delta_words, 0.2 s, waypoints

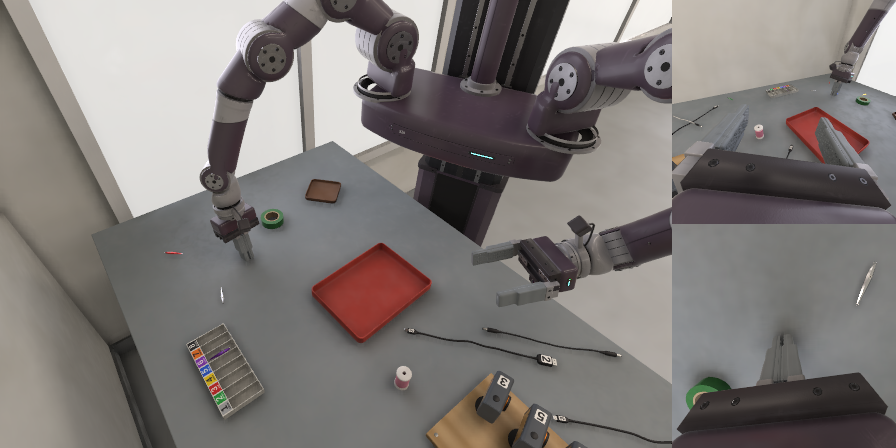R -218 706 638, 15 98 -15, -72 1 -69, 3. L 272 519 419, -97 19 -13, -10 16 98, 94. Base. Camera 1541, 0 69 73, 100 -1 0

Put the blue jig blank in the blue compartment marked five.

R right 0 tipaway 0 close 3 L right 0
